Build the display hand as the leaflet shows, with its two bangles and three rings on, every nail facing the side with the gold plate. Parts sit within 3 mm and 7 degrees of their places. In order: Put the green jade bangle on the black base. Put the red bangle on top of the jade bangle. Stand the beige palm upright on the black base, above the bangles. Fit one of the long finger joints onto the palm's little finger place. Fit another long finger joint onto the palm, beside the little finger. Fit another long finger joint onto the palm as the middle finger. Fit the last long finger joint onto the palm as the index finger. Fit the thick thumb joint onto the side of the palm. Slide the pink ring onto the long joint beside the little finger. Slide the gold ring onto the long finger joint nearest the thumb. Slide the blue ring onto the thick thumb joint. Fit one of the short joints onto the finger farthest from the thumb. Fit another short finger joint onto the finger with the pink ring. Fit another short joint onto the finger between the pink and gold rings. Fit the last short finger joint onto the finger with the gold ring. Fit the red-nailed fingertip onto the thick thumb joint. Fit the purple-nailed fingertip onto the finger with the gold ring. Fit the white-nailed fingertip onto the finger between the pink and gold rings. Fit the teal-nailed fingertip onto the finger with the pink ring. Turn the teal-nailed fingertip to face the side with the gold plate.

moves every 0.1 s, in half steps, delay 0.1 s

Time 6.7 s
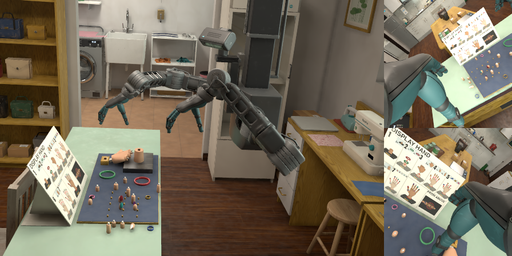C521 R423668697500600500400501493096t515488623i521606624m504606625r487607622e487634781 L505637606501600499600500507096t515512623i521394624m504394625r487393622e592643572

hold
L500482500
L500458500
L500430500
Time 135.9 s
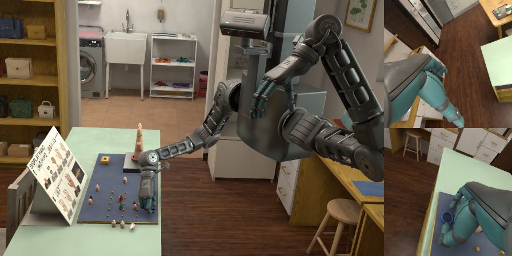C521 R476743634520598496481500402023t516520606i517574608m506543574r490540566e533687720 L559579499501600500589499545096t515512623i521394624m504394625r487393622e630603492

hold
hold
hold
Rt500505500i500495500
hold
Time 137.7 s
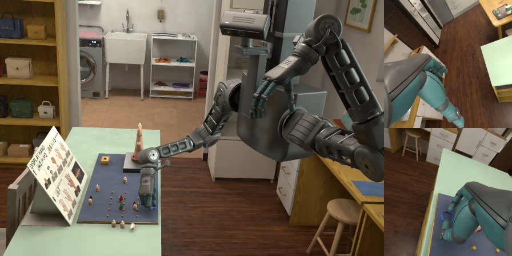C521 R475736636519598497479501402011t518528607i518564608m506544568r490540560e533685722 L559579499501600500589500545096t515512623i521394624m504394625r487393622e630603492

R478418572512516503500m500500497r500501498e502462553
R474420590514518504500e506456558
R471428598514520504500e511456557
R470434599516522505500t500503498m500501499r500501499e516458550
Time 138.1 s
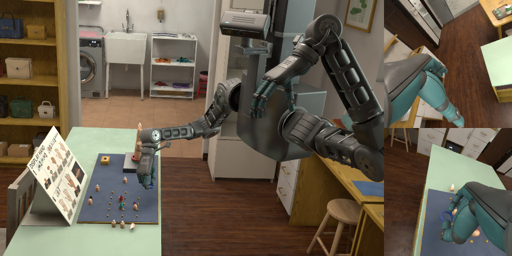C521 R469719654516599504466509406011t518528607i518564608m506544565r490541558e535677734 L559579499501600500589500545096t515512623i521394624m504394625r487393622e630603492

R470440604517524506500e518460542
R469444606517524506500e520464536
R468450607517524506500e520472529
R465454611517524506500
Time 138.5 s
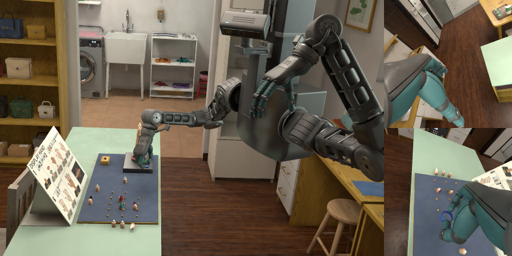C521 R462706677512598513449518416012t518528607i518564608m506545565r490542557e539669742 L559579499501600500589500545096t515512623i521394624m504394625r487393622e630603492

R466458613517524506500
R466464613517522506500
R465472615517522506500
R468486615516520505500
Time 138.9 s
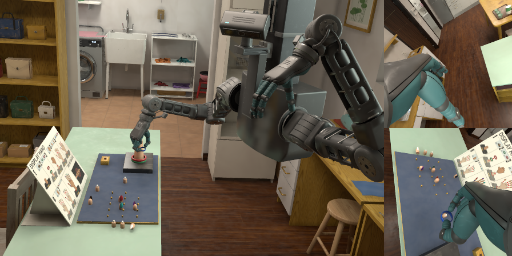C521 R455698702510597523435524428012t518528607i518564608m506545565r490542557e543666746 L559579499501600500589500545096t515512623i521394624m504394625r487393622e630603492

R470502611513516506500
R477514589510512504500
R487524558508508503500
R493522529
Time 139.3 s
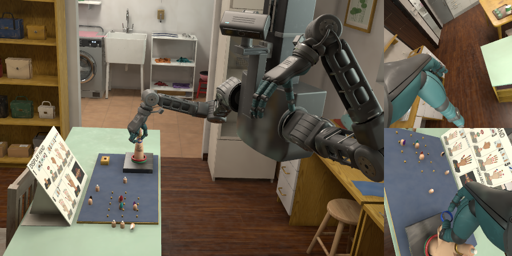C521 R450700722510595529427527437012t518528607i518564608m506545565r490542557e545665746 L559579499501600500589500545096t515512623i521394624m504394625r487393622e630603492

hold
R499504502
hold
hold
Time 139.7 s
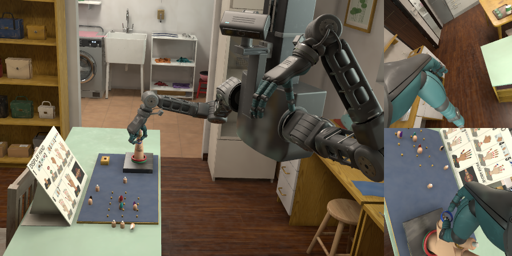C521 R449702723510595530427527437012t518528607i518564608m506545565r490542557e546665746 L559579499501600500589500545096t515512623i521394624m504394625r487393622e630603492

R500502500504500505500
R496504502507498507500
R498506503504498505500
R498506503
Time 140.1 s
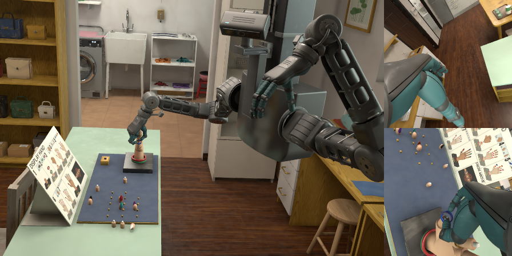C521 R449703724507594532427527437012t518528607i518564608m506545565r490542557e547665746 L559579499501600500589499545096t515512623i521394624m504394625r487393622e630603492

R500506504
R500508504
R500516507
R501524510
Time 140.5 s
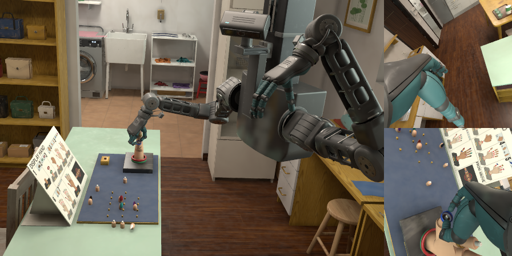C521 R449705725506594532427526437012t518528607i518564608m506545565r490542557e547666746 L559579499501600500589500545096t515512623i521394624m504394625r487393622e630603492

R500526512
R500524512
R499516509
R500508504
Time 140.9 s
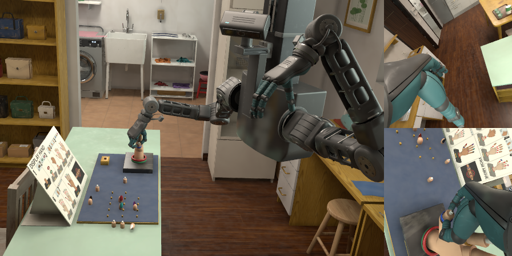C521 R449710727507594532427527437012t518528607i518564608m506545565r490542557e548667745 L559579499501600500589499545096t515512623i521394624m504394625r487393622e630603492

hold
hold
R500500500
hold
Rt500502499i500496499
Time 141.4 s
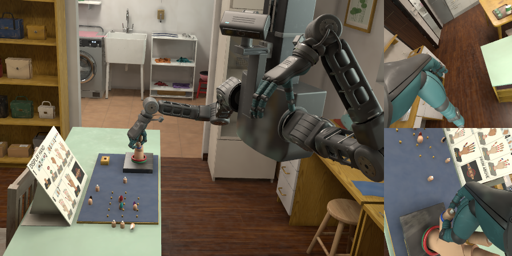C521 R449710727506594532427526437012t518528607i518564608m506545565r490542557e548667745 L559579499501600500589500545096t515512623i521394624m504394625r487393622e630603492

Rt500501500i500499500
R500498500t500499500i500501500
R498498499t500496500i500503500
R499496497t500494500i500506500
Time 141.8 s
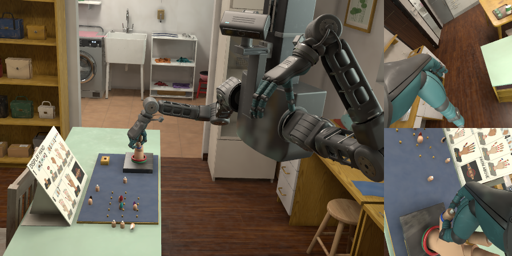C521 R449710727506594532427526437013t518527607i518565608m506545565r490542557e548667745 L559579499501600500589499545096t515512623i521394624m504394625r487393622e630603492

R502488494t499495500i499507499m500499504r500499504
R502478489m500500506r500499505
R502462482m500500506r500499506
R502448475m500500505r500499505
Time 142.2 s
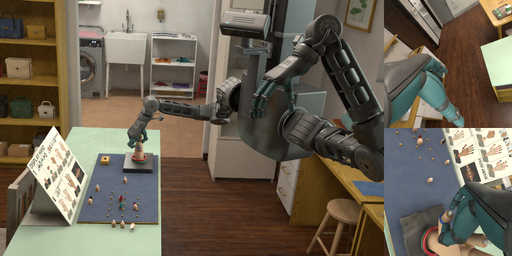C521 R449706725506594532427526437022t517521607i517572607m506544569r490541562e547666746 L559579499501600500589499545096t515512623i521394624m504394625r487393622e630603492

R502448475
R503460481m500500502
R502478489500502500500
Rm500500501
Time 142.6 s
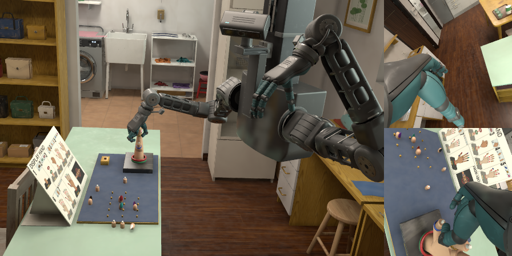C521 R449696721506594532427526437022t517521607i517572607m506544573r490540566e545665747 L559579499501600500589500545096t515512623i521394624m504394625r487393622e630603492

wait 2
Rt500500501i500501503m500500501
Rt501495508i500507511m499501512
Rt501484516i501520517m498510532
Rt501474514i505527512m499538545
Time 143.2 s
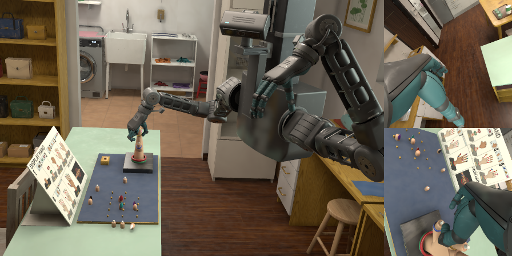C521 R449696721506594532426526438028t517518613i516578616m506544583r490540566e545665747 L559579499501600500589499545096t515512623i521394624m504394625r487393622e630603492

Rt498473506i505522504m501558535
Rt499484501i506511500m502542516
Rt498494499i503504499m501523501
Rt499498500m500511500
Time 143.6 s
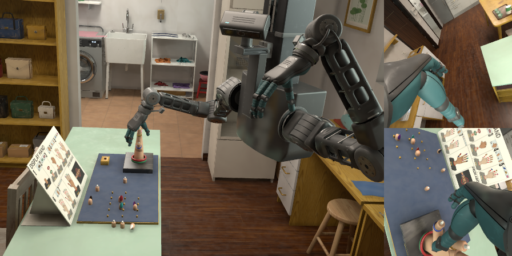C521 R449696721506594532426526438096t516489623i523606624m506598626r490540566e545665747 L559579499501600500589499545096t515512623i521394624m504394625r487393622e630603492

hold
hold
hold
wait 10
R496490491t500511502i501495500m500493500
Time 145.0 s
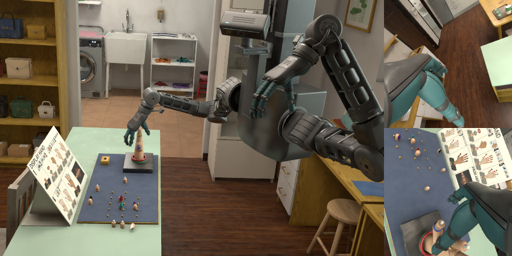C521 R449696721506594532426526438096t515488623i523602626m506607626r490540566e545665747 L559579499501600500589499545096t515512623i521394624m504394625r487393622e630603492

R491484480497502501500t500516502i501490500m500488500
R487492473493506503500t500514500m500489499
R487508468493506503500t500509499i500496498m500489499
R487518468493506503500t499510500i500493499m500488500
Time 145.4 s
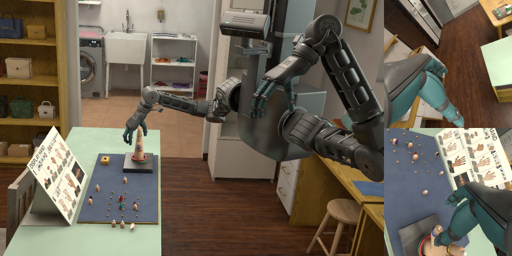C521 R447695716506595529424524439074t516504625i524591626m506594625r490540566e542665746 L559579499501600500589500545096t515512623i521394624m504394625r487393622e630603492

R486520470493506503500t499514500i500489499m500488500
R488524471492506502500t500512500i500488500m500488500
R489526472491508504500t500510500i500488500m500488500
R490528475492508505500t500507500i500489500m500489500
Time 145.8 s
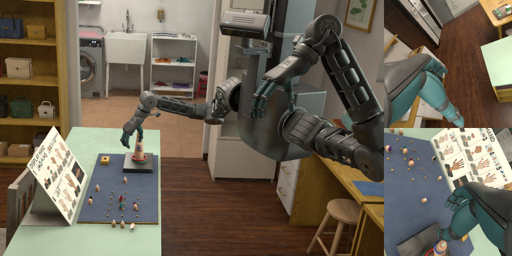C521 R444699709506597524421519442046t515518624i524579625m506579625r490540566e541668744 L559579499501600500589499545096t515512623i521394624m504394625r487393622e630603492

R490528475492508505500t500502500i500498500m500499500e503512492
R490528475491508504500t500502500i500496500m500497500
R491530477491508504500i500498500
R491532477491508504500t501506498i499496499m500495499r500500498
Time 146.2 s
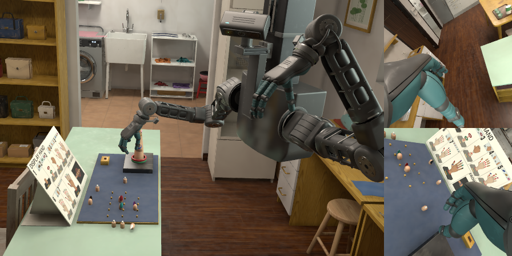C521 R442707703504599517417513446033t515523625i524571625m506571625r490540566e541671742 L559579499501600500589499545096t515512623i521394624m504394625r487393622e630603492

R491532477491508504500t500502500i500499500m500499500r500500501
R491532480492506505500t500505499i500497500m500498500r500500499
R493534481492506505500t500499500i500501500m501500500r500500501
R493534481491508504500t500498500i500501500
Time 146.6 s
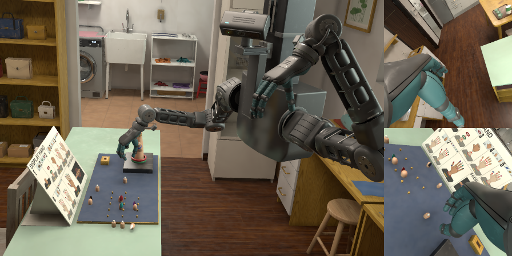C521 R440713699503599511414508450026t515527624i524568625m506569625r490540565e542675738 L559579499501600500589500545096t515512623i521394624m504394625r487393622e630603492

R492534483491508504500t500497501
R492536486492508505500
R496538488492506505500
R498540489493506503500
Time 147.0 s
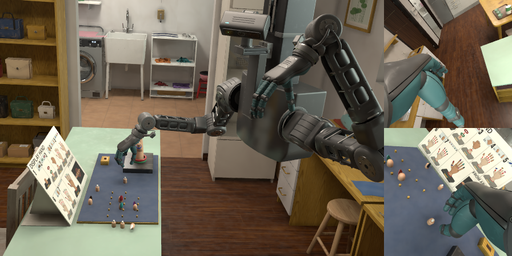C521 R439722695500600504411502455030t515524624i524570625m507569625r490540566e544679734 L559579499501600500589499545096t515512623i521394624m504394625r487393622e630603492

R496538491493506503500
R496536495495504504500
R499532497496504502500
R500520500
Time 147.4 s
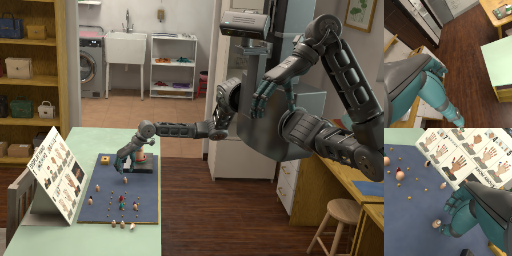C521 R438729693499600500410499457030t515524625i524570625m507569625r490540566e546682731 L559579499501600500589499545096t515512623i521394624m504394625r487393622e630603492

hold
hold
hold
R501512498
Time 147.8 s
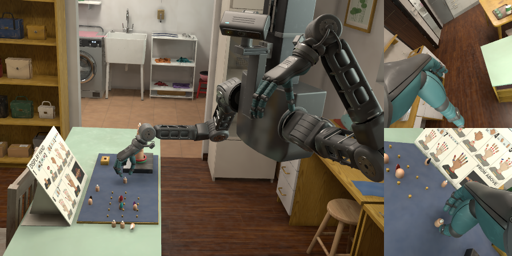C521 R438730693498600500409499458030t515524625i524570625m507569625r490540566e546682731 L559579499501600500589499545096t515512623i521394624m504394625r487393622e630603492

R501524498
R501530498
R500530500
R500524500
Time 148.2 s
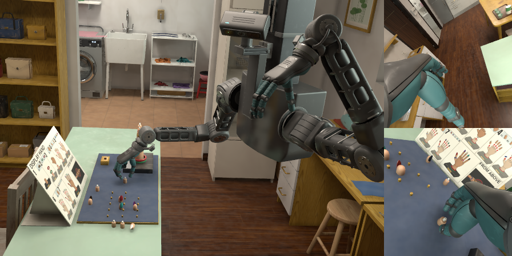C521 R438735693499600500409499458030t515524625i524570625m507569625r490540566e546683729 L559579499501600500589499545096t515512623i521394624m504394625r487393622e630603492

R500516500
hold
hold
hold
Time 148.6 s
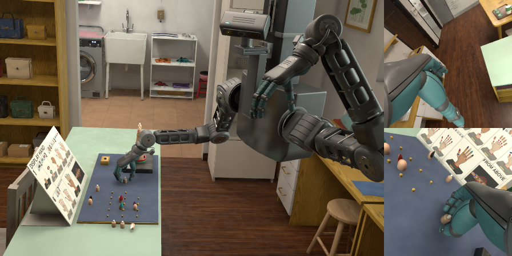C521 R438738693498600500409499458030t515524625i524570625m507569625r490540566e546684729 L559579499501600500589500545096t515512623i521394624m504394625r487393622e630603492

Rt500506500i500490501m499490501
hold
Rt500506500i500494500m500495500
Rt500505500i500497499m500498499
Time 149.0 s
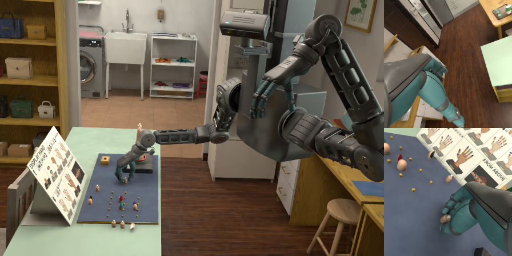C521 R438738693498600500409499458016t515530625i524561626m506560626r490540566e546684729 L559579499501600500589499545096t515512623i521394624m504394625r487393622e630603492

Rt500504500
Rt500503499i500497499m500497499
Rt500506497i499494498m500495498r500500498
Rt501509497i499493498m500494498r500500497
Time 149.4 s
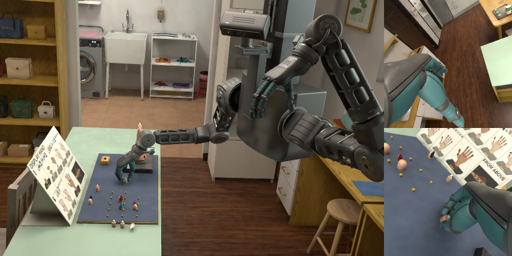C521 R438738693498600500409499458012t515533624i524559625m506559625r490540565e546684729 L559579499501600500589500545096t515512623i521394624m504394625r487393622e630603492

R499494502i499495499r500500497
R499480502t501510497r500500497
R500458500i499495499m500495498r500500497
R502432501497502501500r500500497
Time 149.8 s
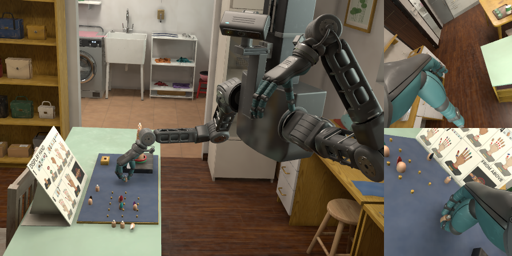C521 R438734693498600500409498458010t515533624i524558625m506559625r490540561e546683730 L559579499501600500589500545096t515512623i521394624m504394625r487393622e630603492

R502408508496504500500t501508498r500500497
R501390517496506500500t501507498i499496498r500501497
R502382530495510497500i499496499m499496499
R505386544493512496500t501506498i499497499
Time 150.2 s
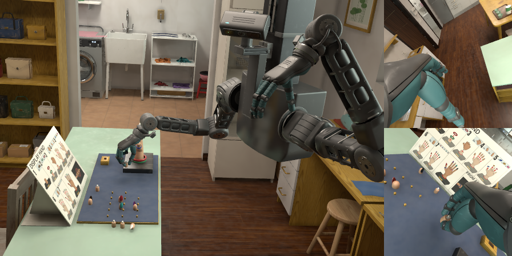C521 R439711697499600496407497463011t515533624i524557625m506559625r490541557e546678735 L559579499501600500589500545096t515512623i521394624m504394625r487393622e630603492

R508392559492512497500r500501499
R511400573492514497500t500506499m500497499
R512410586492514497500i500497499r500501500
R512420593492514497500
